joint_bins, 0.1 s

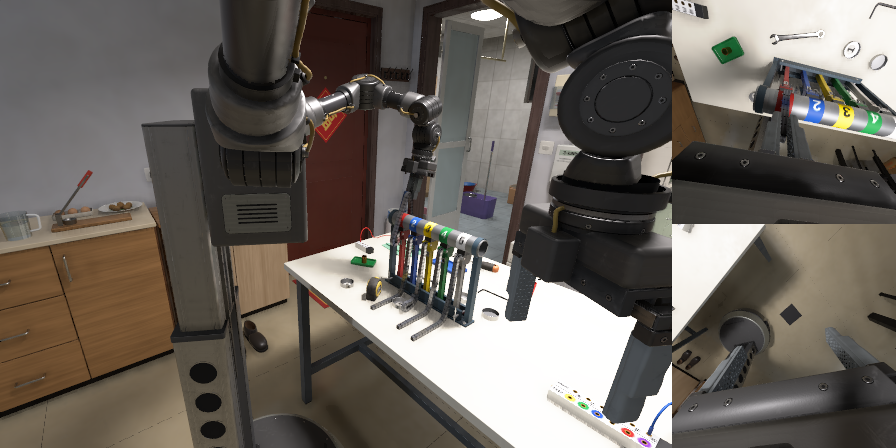R joints -4 128 -7 121 -60 26 127, 344 -532 420, 0 0 -100, 0 -100 0, 110. L joints 113 38 -121 95 -74 30 -7, 509 307 338, -20 -11 -97, 47 -88 0, 10. Torso joints 841. Base. Camera 115 -745 623, 12 94 -33, 99 -12 0

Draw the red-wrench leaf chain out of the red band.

127 127 128 128 128 127 128 255 133 131 130 155 134 114 153 0 130 128 128 128
